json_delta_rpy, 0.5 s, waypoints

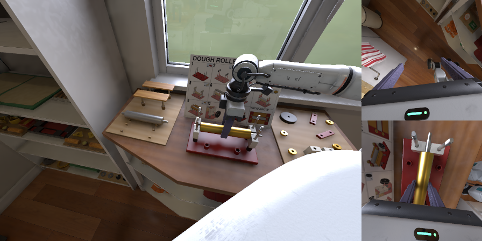R 370 -375 937, 0 0 -100, -74 67 0, 39. L 360 340 1063, 0 0 -100, 13 -99 0, 128. Head -30 45. Camera 141 -41 1361, 61 -35 -71, -50 -87 0

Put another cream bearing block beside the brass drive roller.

{"right": {"position": {"x": 0.1, "y": 0.1, "z": 0.0}, "grip": 0.42}, "left": {"position": {"x": -0.1, "y": 0.2, "z": 0.0}}, "head": {"pan": 0.1, "tilt": 0.0}}
